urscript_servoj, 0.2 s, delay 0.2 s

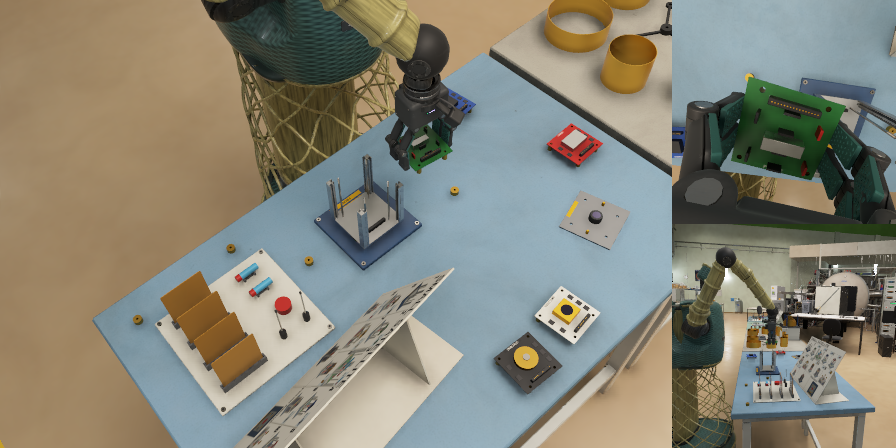R joints 152 16 30 122 -38 -46 48, 587 -76 1071, 0 1 -100, 3 -100 -1, 83. Torso joints 634. Base. Camera 1291 -557 2056, -53 22 -82, 48 87 -8
servoj([2.6554, 0.2755, 0.5273, 2.1324, -0.6553, -0.7950, 0.8413])
rq_move(67)
set_torso([0.634])
set_base([0.000, 0.000, 0.0000])

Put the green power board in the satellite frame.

servoj([2.7441, 0.4557, 0.4301, 2.1872, -0.7434, -0.8915, 0.6450])
rq_move(89)
set_base([0.000, 0.000, -0.0004])
